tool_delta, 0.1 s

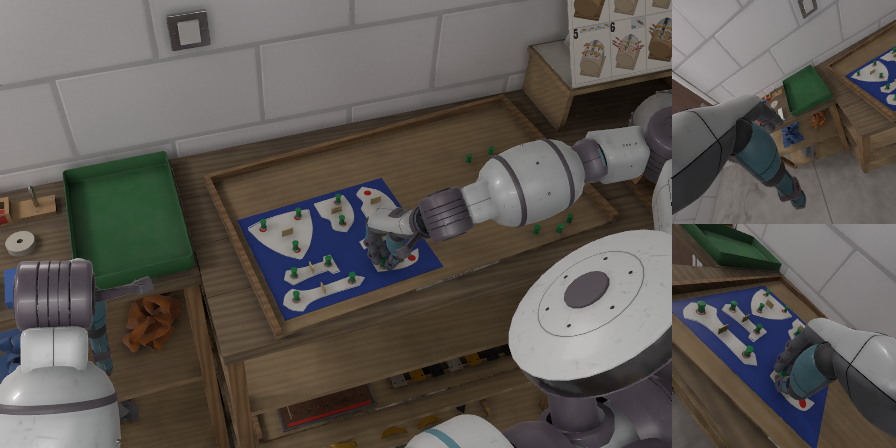R 117 1180 1026, -2 100 3, -63 -4 77, 7, tips 21 43 153, 34 69 155, 9 72 154. L -350 911 652, 0 100 0, 45 0 -89, 119, tips 21 14 152, 30 -130 154, 6 -130 154. Base. Camera 1221, 1 72 69, 100 -1 0

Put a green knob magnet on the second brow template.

R500500494500500501514t500493500i500511500m500509500 L500500500 B500500500
